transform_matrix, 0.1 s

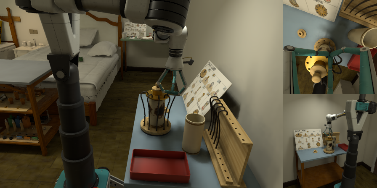R 478 29 188, 0 1 -100, -25 -97 -1, 3, tips 0 -9 166, 6 5 166, -5 5 166. Base. Camera 338 -847 601, 0 91 -42, 100 2 2
matrix: 0.969 -0.245 0.000 0.478 -0.245 -0.969 0.007 0.029 -0.001 -0.006 -1.000 0.188; gripper: 0.003; thumb: 0.000 -0.009 0.166; index: 0.006 0.005 0.166; middle: -0.005 0.005 0.166
base: 0.000 0.000 0.000

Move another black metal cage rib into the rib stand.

gripper: 0.020; thumb: 0.000 0.013 0.149; index: -0.017 -0.010 0.146; middle: 0.018 -0.010 0.146
